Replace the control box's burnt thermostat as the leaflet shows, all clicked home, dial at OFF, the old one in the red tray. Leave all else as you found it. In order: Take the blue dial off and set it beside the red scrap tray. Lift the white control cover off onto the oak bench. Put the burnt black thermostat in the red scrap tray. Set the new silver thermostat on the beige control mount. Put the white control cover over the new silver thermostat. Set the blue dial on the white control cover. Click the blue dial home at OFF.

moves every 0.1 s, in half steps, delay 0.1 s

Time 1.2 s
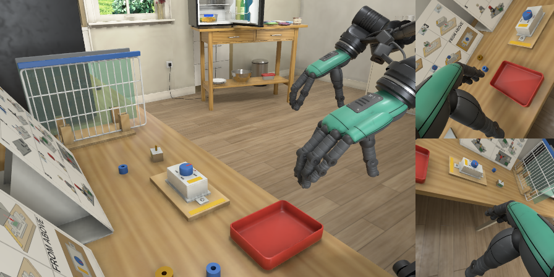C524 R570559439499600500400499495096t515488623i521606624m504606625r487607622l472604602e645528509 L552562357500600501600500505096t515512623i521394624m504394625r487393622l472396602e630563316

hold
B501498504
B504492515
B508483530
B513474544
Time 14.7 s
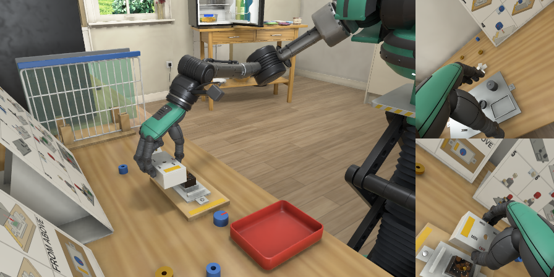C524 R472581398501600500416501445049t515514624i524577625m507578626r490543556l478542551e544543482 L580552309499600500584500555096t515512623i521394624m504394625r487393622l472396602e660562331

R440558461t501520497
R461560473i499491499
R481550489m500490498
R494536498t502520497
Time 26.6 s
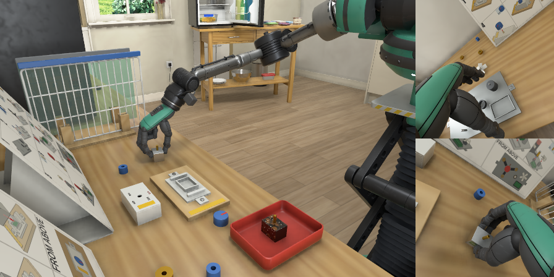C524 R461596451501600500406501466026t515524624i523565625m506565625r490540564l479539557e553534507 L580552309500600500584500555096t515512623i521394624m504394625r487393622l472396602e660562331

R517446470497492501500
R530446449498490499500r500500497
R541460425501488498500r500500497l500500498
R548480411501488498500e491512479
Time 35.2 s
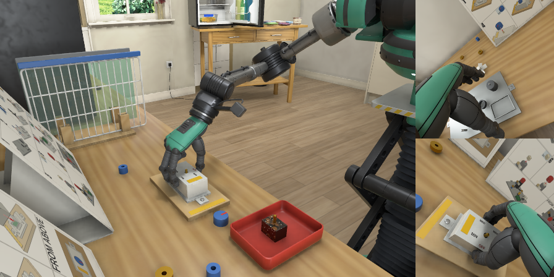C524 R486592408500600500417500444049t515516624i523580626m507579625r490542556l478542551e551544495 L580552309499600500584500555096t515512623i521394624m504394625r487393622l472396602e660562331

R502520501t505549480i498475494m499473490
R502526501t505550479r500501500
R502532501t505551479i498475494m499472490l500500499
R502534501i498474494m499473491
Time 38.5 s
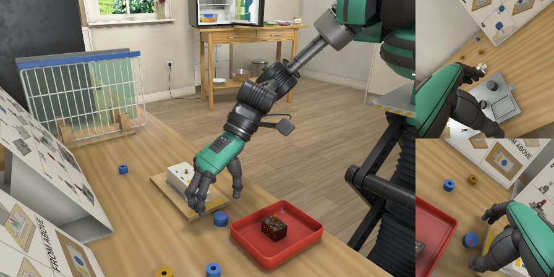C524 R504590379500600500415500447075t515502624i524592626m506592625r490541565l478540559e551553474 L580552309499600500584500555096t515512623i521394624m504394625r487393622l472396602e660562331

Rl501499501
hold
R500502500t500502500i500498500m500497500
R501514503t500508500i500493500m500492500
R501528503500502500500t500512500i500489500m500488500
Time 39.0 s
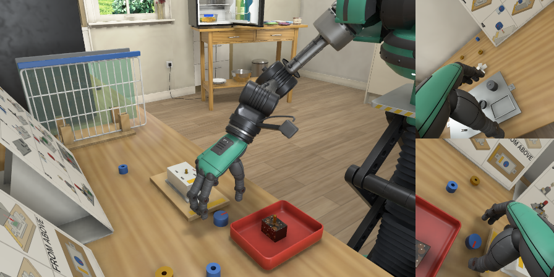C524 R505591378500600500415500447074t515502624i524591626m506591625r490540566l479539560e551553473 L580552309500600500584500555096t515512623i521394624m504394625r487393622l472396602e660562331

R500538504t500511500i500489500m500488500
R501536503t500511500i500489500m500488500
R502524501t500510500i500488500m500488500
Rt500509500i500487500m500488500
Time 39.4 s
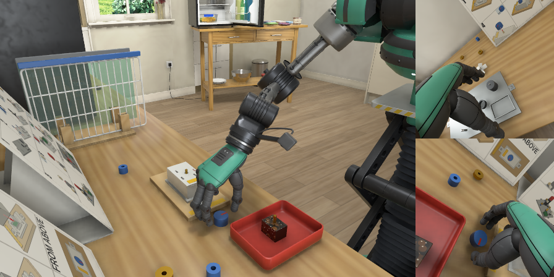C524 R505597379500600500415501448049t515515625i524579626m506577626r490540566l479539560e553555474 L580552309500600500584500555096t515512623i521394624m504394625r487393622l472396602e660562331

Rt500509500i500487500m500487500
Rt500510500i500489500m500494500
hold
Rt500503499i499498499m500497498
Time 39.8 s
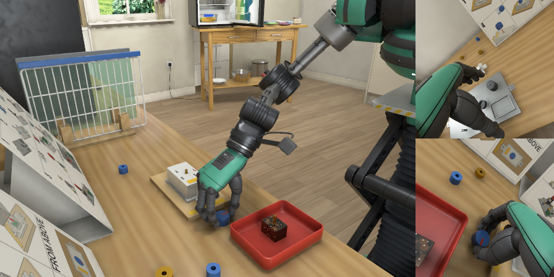C524 R505599379500600500415500448027t515523625i524564626m506564626r490540566l479539560e553555474 L580552309499600500584500555096t515512623i521394624m504394625r487393622l472396602e660562331

Rt501510497i499495498m500493497r500500498l500500498
Rt502516495i498492497m500490496r500500497
R499492502t502518495i499492497l501500497
R499480502t502519495i499490497m499490497r500500497l501501497
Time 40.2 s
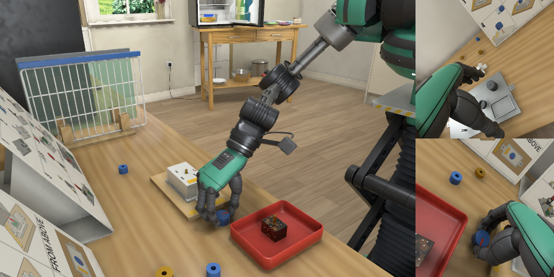C524 R505598379500600500415500448025t515524625i524563626m507563625r490540564l479539558e553555474 L580552309499600500584500555096t515512623i521394624m504394625r487393622l472396602e660562331

R495462507t501519495r500500497
R487446517l500500498
R474438535t501518495r500500497l500500498
R459442557
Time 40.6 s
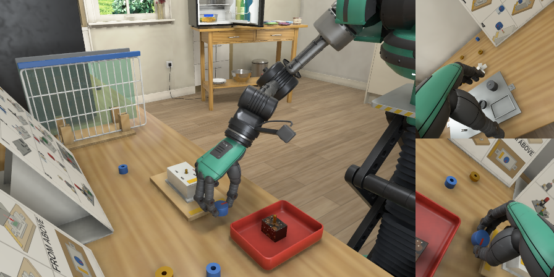C524 R504592380500600500415500448024t515524624i525563625m506563626r491540561l479540555e551553475 L580552309499600500584500555096t515512623i521394624m504394625r487393622l472396602e660562331

R449454573r500500497l500501498
R447466580
R445476578500502500500e492464557
R450480571r499501498l500501498
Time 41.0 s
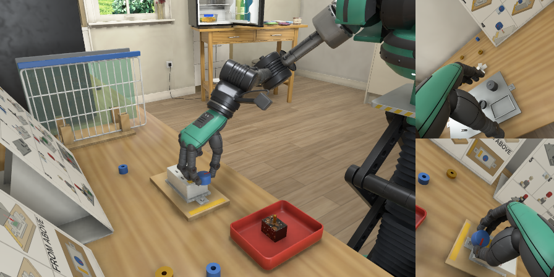C524 R494582394500600500415500448024t515524624i525563625m506562626r491540558l479540553e549547485 L580552309499600500584500555096t515512623i521394624m504394625r487393622l472396602e660562331

R460490556
R476504536
R489510519i498491497r500502499l500501499
hold
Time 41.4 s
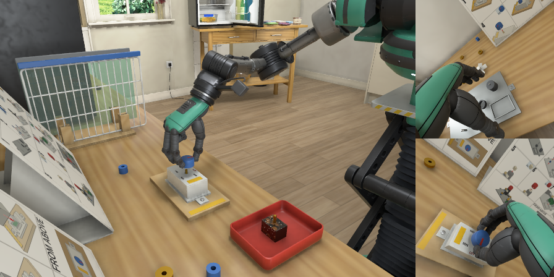C524 R486580406500600500414500448024t515524624i525563625m506562626r490541556l478541551e548542493 L580552309499600500584500555096t515512623i521394624m504394625r487393622l472396602e660562331

hold
hold
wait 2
R501500498
hold
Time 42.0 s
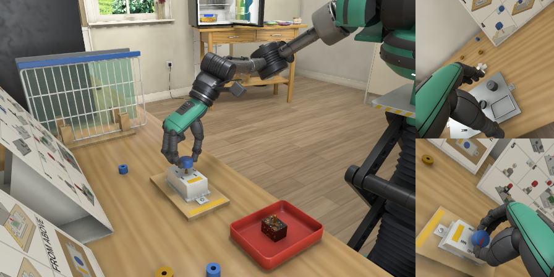C524 R486580407500600500414500448024t515524624i524563625m506562626r490543556l478542550e549542494 L580552309499600500584500555096t515512623i521394624m504394625r487393622l472396602e660562331

hold
hold
R500502500502494501500
R500506500503490499500
R500510500503490499500
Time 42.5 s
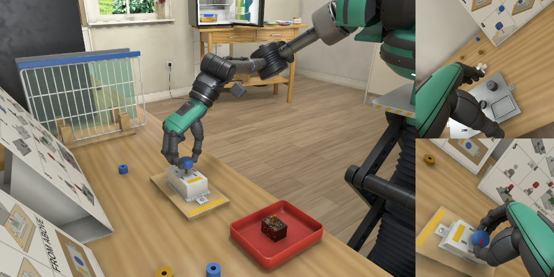C524 R486581407500600501416500446024t515524624i524563625m506562626r490543556l478542550e549542494 L580552309499600500584500555096t515512623i521394624m504394625r487393622l472396602e660562331

R500514500501494498500
R500516500500496500500
R503514499
R502508501
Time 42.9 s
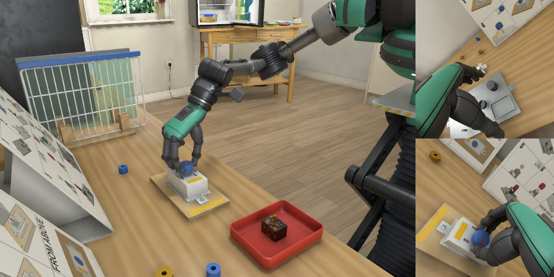C524 R485584407501600501418501443024t515524624i524563625m506562626r490543556l478542550e549542494 L580552309500600500584500555096t515512623i521394624m504394625r487393622l472396602e660562331

hold
R500500500
hold
Rt501514497i499493498m500494497
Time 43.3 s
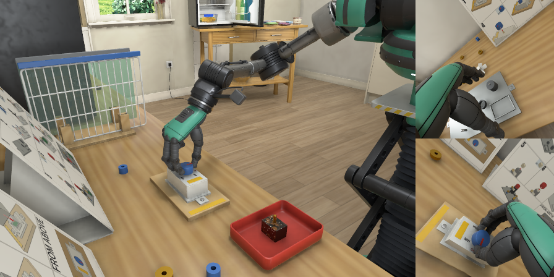C524 R485585407501600501418501443024t515524624i524563625m506562626r490543556l478542550e549542494 L580552309500600500584500555096t515512623i521394624m504394625r487393622l472396602e660562331

Rt500505499i500498499m500498499
R500502500t500499500i500501500m500501500
Rt500499500i500501500m500501500
Rt501498500i500502500m500502500
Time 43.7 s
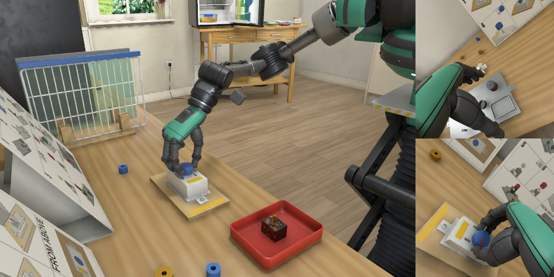C524 R485585407501600501418501443027t514523624i524564625m506564626r490543556l478542550e549542494 L580552309500600500584500555096t515512623i521394624m504394625r487393622l472396602e660562331

Rt501498500i500502500m500502500
Rt501495500i500507500m500507500r500499502l500499501
Rt500494500i500510500m500510500r500497503l501497503
R502496501t500497500r500498506l500499504
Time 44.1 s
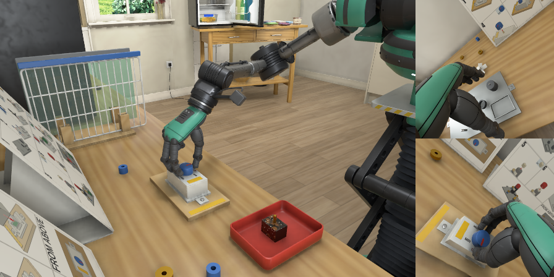C524 R486585407501600501418501443034t515519624i524568625m506568626r490542557l478542551e549543494 L580552309499600500584500555096t515512623i521394624m504394625r487393622l472396602e660562331

R503480503t500501500r500499504l501498504
R502464505497500501500t500502500r500500503l500499505
R503470503i499500500r500501504
Rl500500504
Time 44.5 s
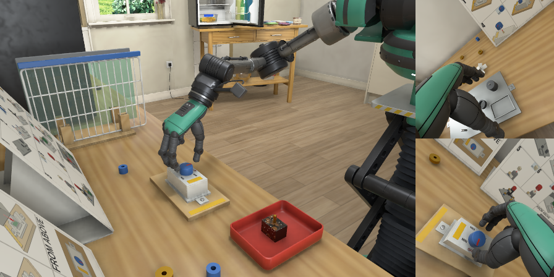C524 R486580407500600500418500443042t515519624i524575625m506575626r490540562l478539556e549541495 L580552309500600500584500555096t515512623i521394624m504394625r487393622l472396602e660562331

Rl501500502
Rr500500502
Rt500503500i500497500m500496499
R500500500t500508500i500492500m500491499r500499501
Rt500512500i500488500m500487500
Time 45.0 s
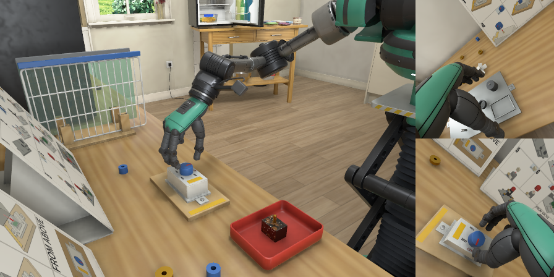C524 R486580407500600500418500443041t515519624i523574625m506575626r490541565l479539559e549541495 L580552309500600500584500555096t515512623i521394624m504394625r487393622l472396602e660562331

R497502501t500511500i500488500m500488500
Rt500511500i500489500m500490500
Rt500503500i500494500
R500500500t500504500i500496500
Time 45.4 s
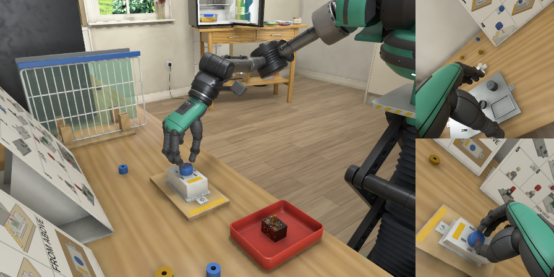C524 R486580407500600500418500443014t515532624i523561626m506560625r490540566l479539559e549541495 L580552309499600500584500555096t515512623i521394624m504394625r487393622l472396602e660562331

R500502500t500501499
R500504500t500507498i500496499m500497499r500500499l500500499
R500514500t500501500i500499500m501500500r499500500l500500501
R500524500t500506499i499497499m500497499r500500499l500500499
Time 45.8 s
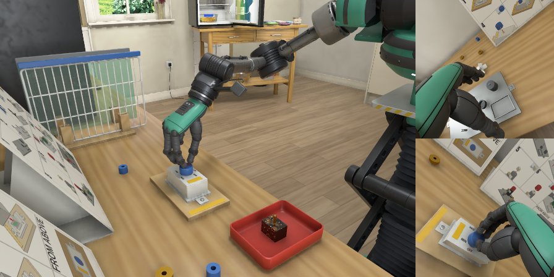C524 R486581407500600500418500443007t515536624i524557625m506557625r490540566l479539559e549541495 L580552309499600500584500555096t515512623i521394624m504394625r487393622l472396602e660562331

R503534503t501510497i499495498m500495498r500500497l500501498
R503544503t502514495i499495498m499493497l501500497
R501544503t501512496m500496498r500500497l501501497
Rt501506498i500498500r500500497
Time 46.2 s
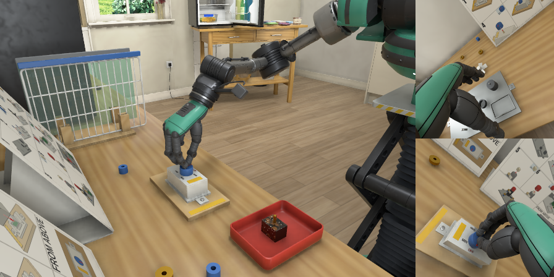C524 R486582407499600499418498443000t515542622i523553624m506552623r490540563l479539557e549542495 L581552309499600500584501555096t515512623i521394624m504394625r487393622l472396602e660562331

Rt501504499i500499500m501500500l500500498
Rr500500497l500500498
R504538506t500503499i500501500m500501500
R502522505t500496501i501507502m500507502r500501500l500501500
R503504503t499482503i502518503m500518503r500501504l500500502
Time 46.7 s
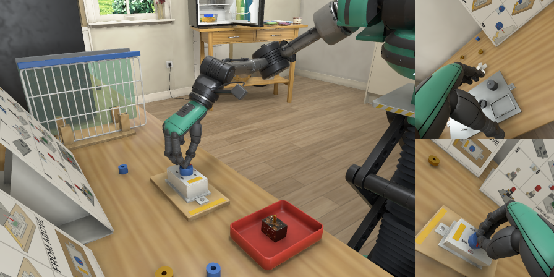C524 R485582407498600498418498443000t516543622i523552623m507552623r490540560l479540554e549542495 L581552309499600500584501555096t515512623i521394624m504394625r487393622l472396602e660562331

R501494503t499473503i502520502m501521502r500500504l500499505
R501488503t500472502i502526501m500523501r500499503
Rt500483500i500517500m499514500r500500502l500500504
Rt500494500i499508500m499507500r500500502l500500502
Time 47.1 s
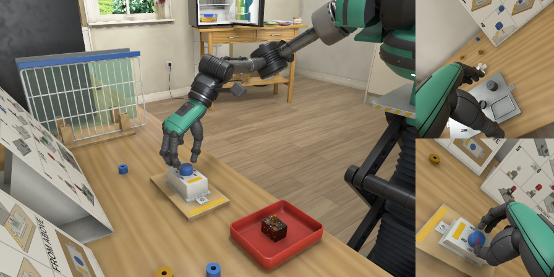C524 R486581407500600500418500443037t515521625i525572625m507573625r490540563l479539558e549541495 L580552309500600500584500555096t515512623i521394624m504394625r487393622l472396602e660562331

R501498498i499501500m500501500
Rr500500502
hold
hold
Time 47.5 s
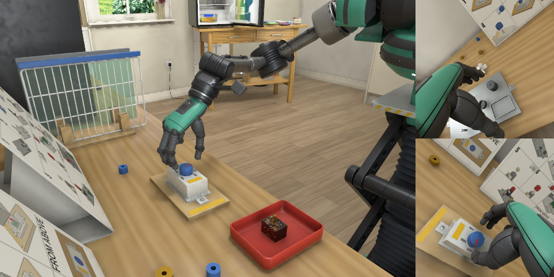C524 R486580407500600500418500443050t515514625i524579625m506579625r490540565l478539560e549541495 L580552309499600500584500555096t515512623i521394624m504394625r487393622l472396602e660562331

R500518500t500503500i500497500m500498500
R500534500t500509500i500492500m500492500
R502530501t500512500i500488500m500488500
Rt500512500i500488500m500488500
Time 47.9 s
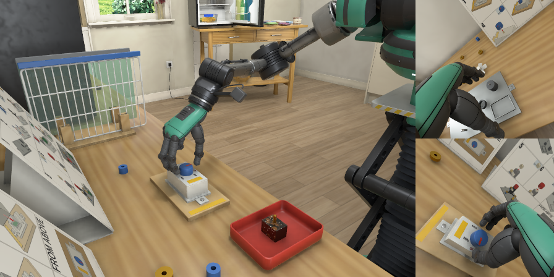C524 R486585407500600500418501443041t515519625i524574625m507575625r490540566l478539560e549542495 L580552309499600500584500555096t515512623i521394624m504394625r487393622l472396602e660562331

Rt500511500i500488500m500488500
Rt500501499i500501500m500501500
R500498500t501507498i499499499m500499499r500500498l500500498
R500496500t501513496i499496498m499496497r500500497l501500497
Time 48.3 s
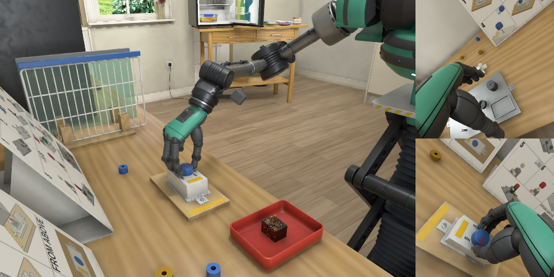C524 R486585407500600500418500443028t515525625i524567626m507567626r490540566l478539560e550542495 L580552309499600500584500555096t515512623i521394624m504394625r487393622l472396602e660562331

R500494500t502516495i499493498m499493497
Rt502517495i499490498m499491497r500500497l501501497
Rr500500497
Rl501500498
